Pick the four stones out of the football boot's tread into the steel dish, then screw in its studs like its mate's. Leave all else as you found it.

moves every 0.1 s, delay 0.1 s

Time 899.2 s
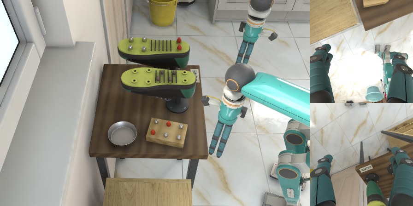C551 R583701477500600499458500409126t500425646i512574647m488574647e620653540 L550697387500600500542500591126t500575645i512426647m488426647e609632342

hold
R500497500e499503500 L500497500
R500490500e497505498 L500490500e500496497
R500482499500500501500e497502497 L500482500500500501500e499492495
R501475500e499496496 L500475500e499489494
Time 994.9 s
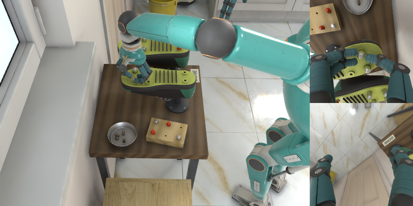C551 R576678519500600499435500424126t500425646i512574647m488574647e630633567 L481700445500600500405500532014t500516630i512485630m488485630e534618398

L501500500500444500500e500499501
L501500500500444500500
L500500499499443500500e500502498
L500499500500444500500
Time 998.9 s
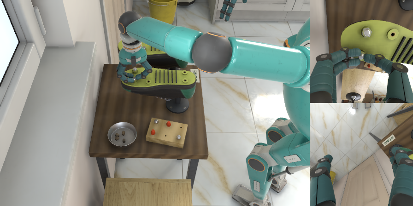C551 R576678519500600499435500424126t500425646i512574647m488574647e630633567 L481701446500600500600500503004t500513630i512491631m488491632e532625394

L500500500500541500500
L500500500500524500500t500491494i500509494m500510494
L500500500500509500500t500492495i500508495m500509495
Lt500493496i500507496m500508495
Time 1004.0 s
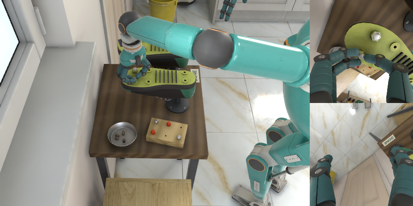C551 R576678519500600499435500424126t500425646i512574647m488574647e630633567 L481701445500600500586500551007t500515630i512488632m488492630e532623395

L501488499500493500500t500501500m500495501
L505481495500489500500m500495501
L517483484500483500500
L529490473500479500500t500499500i500501499m500498500
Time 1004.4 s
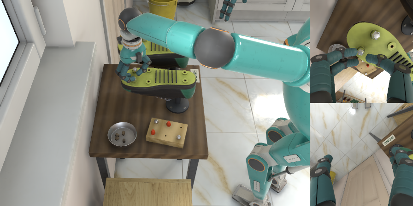C551 R576678519500600499435500424126t500425646i512574647m488574647e630633567 L482697445500600500581500559014t500517630i512484632m488487630e533621393

L534496466500477500500
L536499465500476500500
L536500466500477499500
L537501466500477499500
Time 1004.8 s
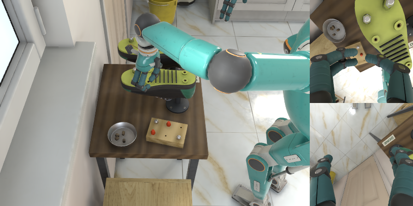C551 R576678519500600499435500424126t500425646i512574647m488574647e630633567 L493694433499600500561500579014t500516630i512485631m488485630e540623372

L537500465500476499500
L536501465499476499500e525532459
L534507466499477499500e528527464
L531516469499477499500
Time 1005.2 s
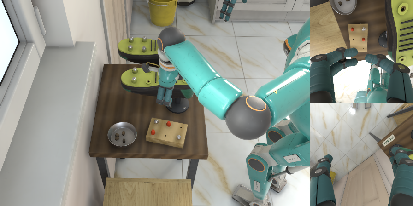C551 R576678519500600499435500424126t500425646i512574647m488574647e630633567 L511694416499600501525499597014t500516630i512485631m488485630e550636351

L522530479500476499500
L512542490500477500500
L505548496500477500500
L501546499500477500500
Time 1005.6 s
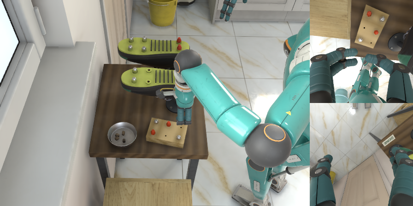C551 R576678519500600499435500424126t500425646i512574647m488574647e630633567 L521706407500600500491500600014t500516630i512485631m488485630e559644342

L500540500500477500500e493492506
L500533500500477500500
L500524500500481500500
L500517500500486500500
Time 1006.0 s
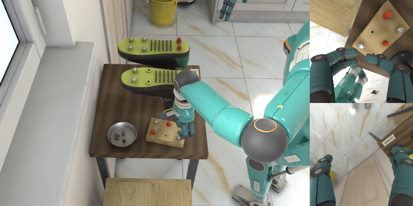C551 R576678519500600499435500424126t500425646i512574647m488574647e630633567 L521724406500600500458500591014t500516630i512485631m488485630e556642344

L500509500500492500500
hold
hold
hold
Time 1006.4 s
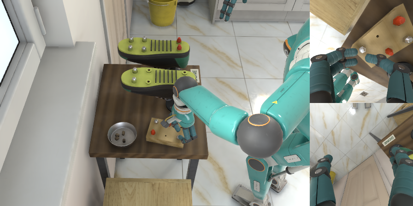C551 R576678519500600499435500424126t500425646i512574647m488574647e630633567 L521728406500600500446500584014t500516630i512485631m488485630e554641346

L498506500
L497511500
L497512500
L498510499
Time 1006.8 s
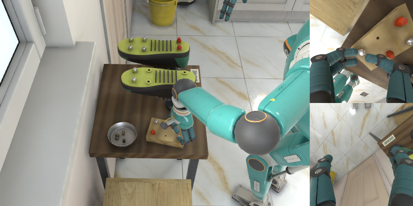C551 R576678519500600499435500424126t500425646i512574647m488574647e630633567 L520731406500600500446500584014t500516630i512485631m488485630e553640347

L499508499
L499505500
hold
hold
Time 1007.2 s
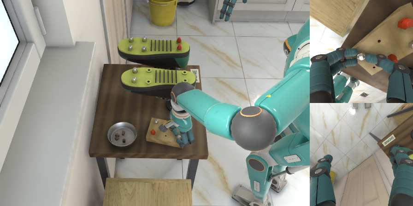C551 R576678519500600499435500424126t500425646i512574647m488574647e630633567 L519734406500600500446500584014t500516630i512485631m488485630e551639349

hold
Lt500495500i500505500m500505501
hold
Lt500495500i500505500m500505500
Lt500501500i500505500m500506500
Li500505499m500506499
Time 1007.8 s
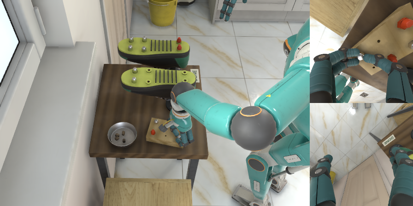C551 R576678519500600499435500424126t500425646i512574647m488574647e630633567 L519734406500600500446500584006t500512630i512489631m488489631e551639349

L500501500i500501499m500506499
Lt500496498i500501499m500501499
Lt500492496i500502498m500502497
Lt500492496i500504498m500503497
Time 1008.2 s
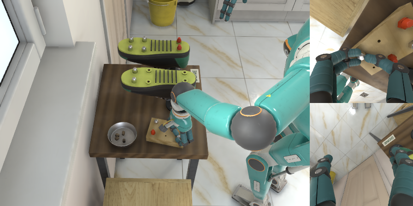C551 R576678519500600499435500424126t500425646i512574647m488574647e630633567 L520734406500600500446500584005t500515630i512492631m488492632e551639349

Lm500505497
L500499500
L500498500t500493496i500506497m500506496
L500495500m500507496
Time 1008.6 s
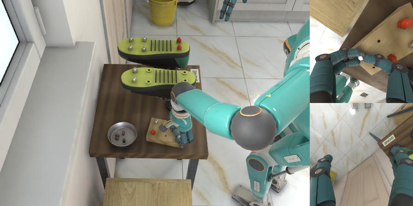C551 R576678519500600499435500424126t500425646i512574647m488574647e630633567 L519734406500600500446500584004t500512629i512490631m488491631e551639349

L500491500
L500488500
L500485500
L500486500
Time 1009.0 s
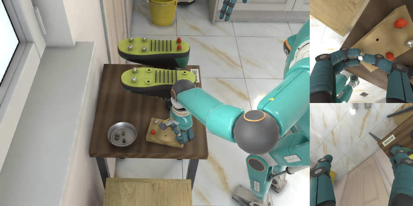C551 R576678519500600499435500424126t500425646i512574647m488574647e630633567 L519731406500600500446500584004t500512629i512490631m488491631e553640347

hold
hold
hold
L500500500500499500500
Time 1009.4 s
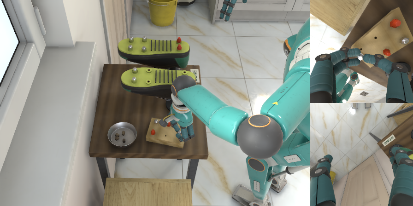C551 R576678519500600499435500424126t500425646i512574647m488574647e630633567 L520727406500600500446500584004t500512629i512490631m488491631e554642346

hold
hold
L500486500500491500500
L500471500500480500500
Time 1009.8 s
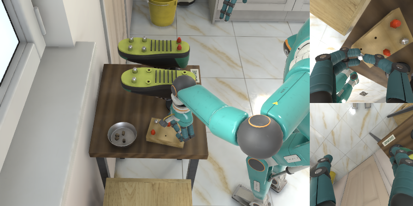C551 R576678519500600499435500424126t500425646i512574647m488574647e630633567 L520727406500600500444500583004t500512629i512490631m488491631e554642346

L500459500500469500500
L499453500500462500500e506501496
L499450502500459500500
L498452505500458499500
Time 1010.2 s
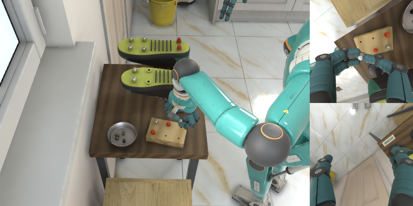C551 R576678519500600499435500424126t500425646i512574647m488574647e630633567 L519708406500600500412499547004t500512629i512490631m488491631e558644342

L491460516500458499500
L484472529499458500500
L479485539499458500500
L477496544500458500500
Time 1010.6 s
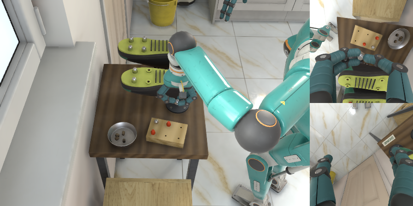C551 R576678519500600499435500424126t500425646i512574647m488574647e630633567 L515693415500600500401500487004t500512629i512490631m488491631e553639348

L475500545500457500500
L475500544500458500500
L476500544500458500500
L476500544501458501500e483481551
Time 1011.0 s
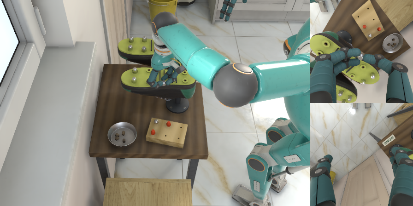C551 R576678519500600499435500424126t500425646i512574647m488574647e630633567 L505692435501600499427500431004t500512629i512490631m488491631e541625367

L477500543500458501500e486488549
L478501540500458501500
L481502534500458501500
L486503527501459501500
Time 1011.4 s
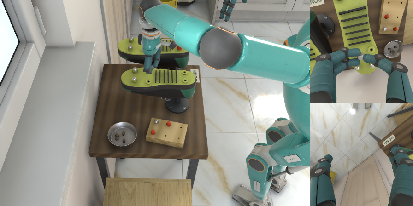C551 R576678519500600499435500424126t500425646i512574647m488574647e630633567 L495693453500600499482499402004t500512629i512490631m488491631e535618390

L491506517501465501500
L496509507500474500500
L499506502500486500500
L500502500
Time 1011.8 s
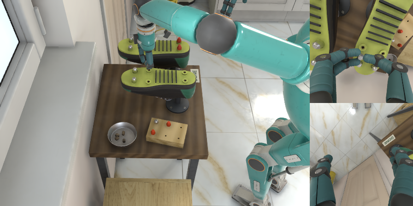C551 R576678519500600499435500424126t500425646i512574647m488574647e630633567 L492696459501600499527499404004t500512629i512490631m488491631e534617401

hold
hold
L503505499501499500500
L505509498500498500500
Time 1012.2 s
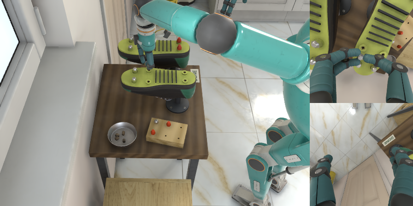C551 R576678519500600499435500424126t500425646i512574647m488574647e630633567 L492696459500600500529500404004t500512629i512490631m488491631e534617401

L505510498500497500500e498504497
L503509499500497500500e498505497
L501507500
L500506500500501500500
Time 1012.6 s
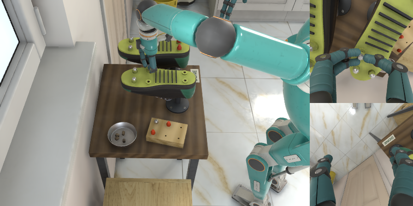C551 R576678519500600499435500424126t500425646i512574647m488574647e630633567 L494700459500600500533500405004t500512629i512490631m488491631e534618399

L500503500500509500500
L500502500500518500500
L500501500500531500500
L499501500500543500500
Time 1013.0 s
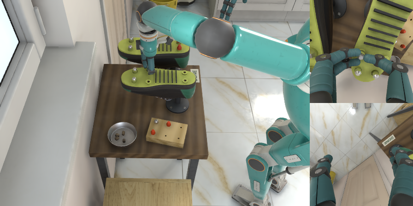C551 R576678519500600499435500424126t500425646i512574647m488574647e630633567 L494701458500600500514500401004t500513629i512491631m488491631e533619400

L499501499500551500500e498505497
L499501499500554500500
L499501500500556500500
L499501500500556500500e498506497
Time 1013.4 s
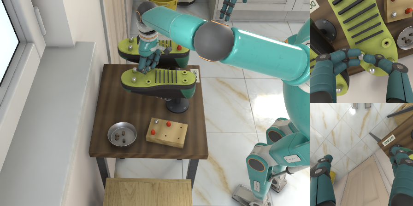C551 R576678519500600499435500424126t500425646i512574647m488574647e630633567 L493701458500600500442500418004t500513629i512491631m488491631e533620398

L499501500500556500500
L499501500499556500500
L499501501499556500500e498506499
L499501501500556500500
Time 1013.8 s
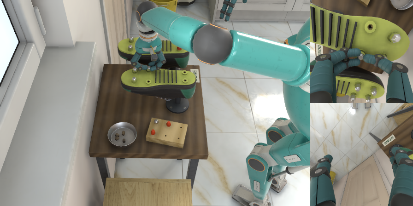C551 R576678519500600499435500424126t500425646i512574647m488574647e630633567 L493701459500600500401500488004t500513629i512491631m488491631e532622398

L499501501500556500500
L499501501500556500500
L499501501500556500500
L499501501501556500500
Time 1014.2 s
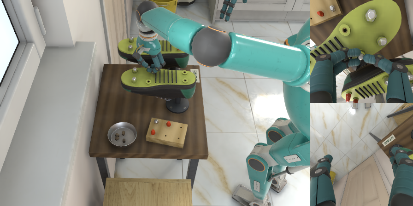C551 R576678519500600499435500424126t500425646i512574647m488574647e630633567 L493701459500600500424500565004t500512629i512491631m488491631e532624397

L500500501501557500500
L500500501500556500500e501497502
L500500501500556500500
L500500501500556500500
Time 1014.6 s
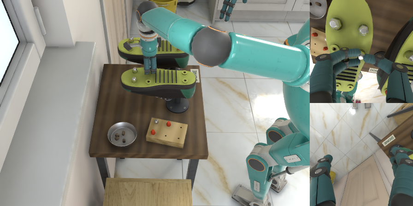C551 R576678519500600499435500424126t500425646i512574647m488574647e630633567 L494701459500600500496500600004t500512629i512491631m488491631e532624397

L500500501500556500500
L500500501500556500500
L500500500501556500500
L500500500501556499500
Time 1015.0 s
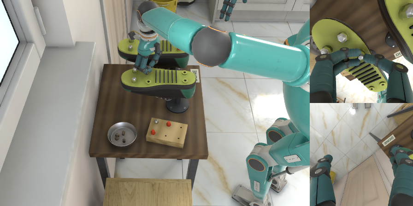C551 R576678519500600499435500424126t500425646i512574647m488574647e630633567 L494701459500600500571500570004t500512629i512491631m488491631e532624397

L500500500500557500500
L500500500500557500500e501497502
L500500500500556500500
L500500500500555500500
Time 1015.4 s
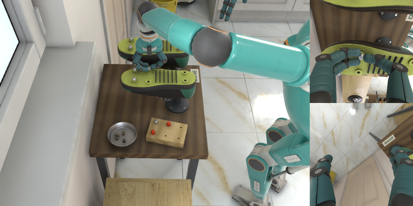C551 R576678519500600499435500424126t500425646i512574647m488574647e630633567 L494701459500600500600500494004t500512629i512491631m488491631e532623397

L500500499500553500500
L500500499500548500500
L500500500499530500500i500507496
L500500500
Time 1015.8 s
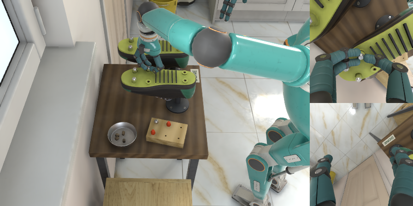C551 R576678519500600499435500424126t500425646i512574647m488574647e630633567 L494701458500600500571501430004t500512629i512491631m488491631e532623396

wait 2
Lt500496498i500504498m500503498
L500500500500499500500t500500501i500501500m500501500
Lt500502500i500498500m500498500
L500500500500498500500t500503500i500497500m500497500
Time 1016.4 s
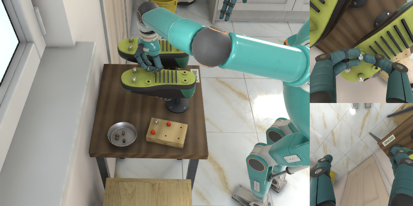C551 R576678519500600499435500424126t500425646i512574647m488574647e630633567 L494701458500600500569500428005t500513630i512491631m488491631e532623397

L500500500500497500500t500504500i500495500m500495500
L500500500500493500500i500495500m500495500
L500498501500479500500t500501500e500501499
L500497501500462500500
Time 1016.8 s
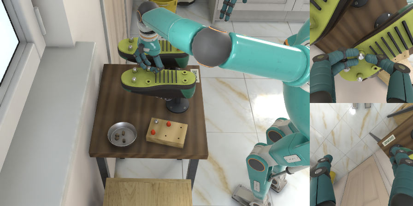C551 R576678519500600499435500424126t500425646i512574647m488574647e630633567 L494701458500600500571500430011t500516630i512487631m488487631e532623397

L499498500500451500500
L499499501500447500500
L500500501500445500500
L500500501500444500500i500501499m500500499e501497502
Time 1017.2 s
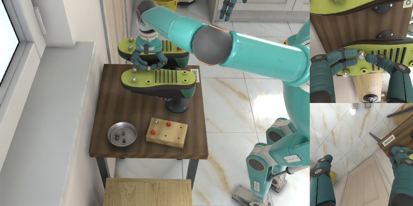C551 R576678519500600499435500424126t500425646i512574647m488574647e630633567 L493700459500600500600500491014t500516630i512484631m488485631e532622398

L500500500500444500500
L500500500500444500500
L500500500500444501500e501497501
L500500500500444501500
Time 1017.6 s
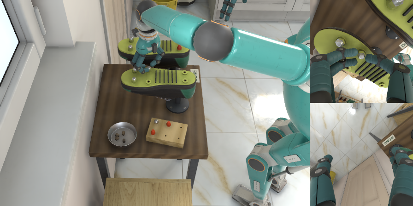C551 R576678519500600499435500424126t500425646i512574647m488574647e630633567 L493700459500600500574500567014t500516630i512485630m488485630e533620399

L500500500500444500500
L500500500500444500500
L499500500500444500500e501498501
L500500500500444500500
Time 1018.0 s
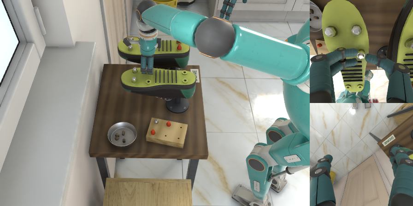C551 R576678519500600499435500424126t500425646i512574647m488574647e630633567 L493700459500600500500500600014t500516630i512485630m488485630e534618400

L500500499500444500500
L500500500500444500500
L500500500500444500500
L500500500500444500500e502495504
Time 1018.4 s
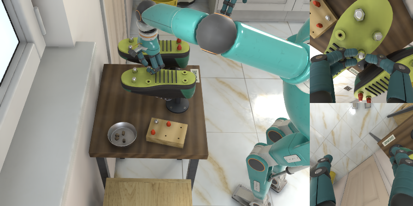C551 R576678519500600499435500424126t500425646i512574647m488574647e630633567 L493700459500600500427500568014t500516630i512485630m488485630e534617401

L500500499500444500500e500500499
L500501499500444500500
L500501499500445500500e499502499
L501499501499444500500e499503498
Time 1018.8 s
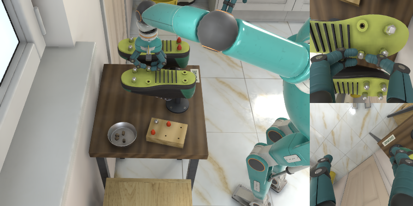C551 R576678519500600499435500424126t500425646i512574647m488574647e630633567 L493700458500600500400500491014t500516630i512485630m488485630e535615402

L501500500499444500500
L500500500500445500500e501499499
L500502500500448500500
L500504499500454500500
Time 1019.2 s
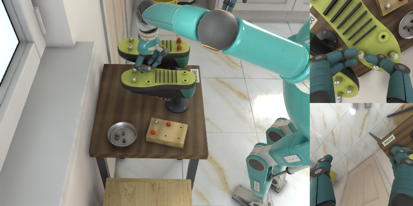C551 R576678519500600499435500424126t500425646i512574647m488574647e630633567 L494700459500600500438500421014t500516630i512485630m488485630e535616402

L500502500500472500500
hold
L500500500
hold
